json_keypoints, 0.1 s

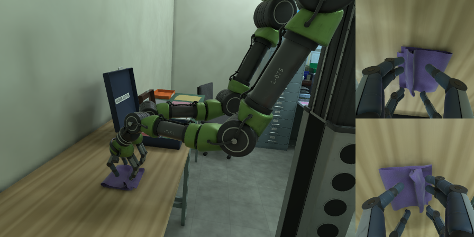R 600 -37 874, -3 8 -100, -100 -1 3, 43, tips 0 -31 145, 12 29 146, -12 29 146. L 598 57 874, -3 -8 -100, 100 1 -3, 43, tips 0 30 145, 12 -29 146, -12 -29 147. Base. Camera 291 768 1356, 14 -94 -31, -99 -16 5
{"right": {"points": [603.5, -46.4, 993.7, 631.5, -37.1, 873.3, 568.9, -37.6, 875.0], "thumb": [0.0, -30.7, 145.1], "index": [11.5, 29.2, 146.3], "middle": [-11.5, 29.0, 146.5]}, "left": {"points": [600.9, 66.4, 993.5, 629.1, 57.1, 873.1, 566.5, 56.3, 874.7], "thumb": [0.0, 30.4, 145.4], "index": [11.5, -29.3, 146.4], "middle": [-11.5, -29.3, 146.6]}, "base": [0.0, 0.0, 0.000]}

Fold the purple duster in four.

{"right": {"points": [606.5, -46.3, 994.8, 634.4, -37.0, 874.3, 572.0, -37.5, 876.0], "thumb": [0.0, -30.9, 145.2], "index": [11.5, 29.3, 146.1], "middle": [-11.5, 28.6, 146.3]}, "left": {"points": [603.6, 66.6, 995.0, 631.4, 57.4, 874.6, 569.4, 56.7, 876.3], "thumb": [0.0, 31.0, 145.5], "index": [11.5, -29.4, 146.7], "middle": [-11.5, -29.3, 146.8]}, "base": [0.0, -0.2, 0.000]}
